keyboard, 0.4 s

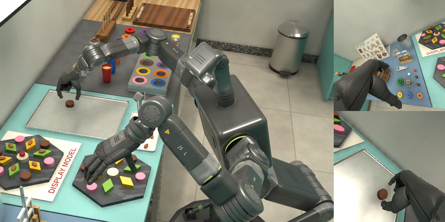R -324 1089 1527, 0 100 0, -100 0 9, 33, tips 15 14 124, 15 80 126, 7 44 74, -10 41 66, -21 39 59. L -82 839 851, 0 100 0, 97 0 26, 96, tips 15 12 123, 21 -106 124, 4 -106 125, -13 -107 122, -28 -104 102. Base. Camera 1139, 4 60 80, 100 -7 0

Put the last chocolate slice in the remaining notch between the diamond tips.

R> f9 s1 x4 thumb 1 4 0 index 0 -5 -1
